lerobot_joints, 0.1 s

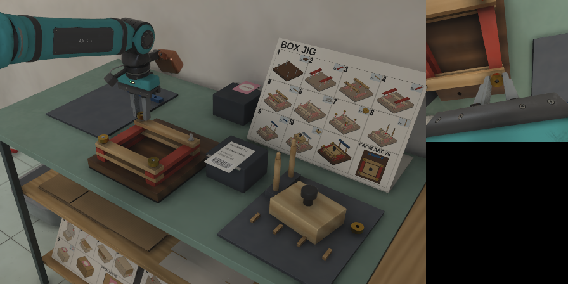R joints 5 1 106 0 74 0, 653 -50 98, 0 0 -100, 8 100 0, 25. Base. Camera -252 -759 730, 74 40 -54, 47 -88 -1
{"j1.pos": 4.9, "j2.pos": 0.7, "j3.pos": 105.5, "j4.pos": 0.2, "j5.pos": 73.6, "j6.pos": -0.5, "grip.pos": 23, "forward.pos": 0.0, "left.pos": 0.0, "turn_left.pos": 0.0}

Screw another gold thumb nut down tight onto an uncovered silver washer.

{"j1.pos": 4.9, "j2.pos": 0.6, "j3.pos": 105.6, "j4.pos": 0.2, "j5.pos": 73.6, "j6.pos": 32.3, "grip.pos": 0, "forward.pos": 0.1, "left.pos": 0.0, "turn_left.pos": 0.0}
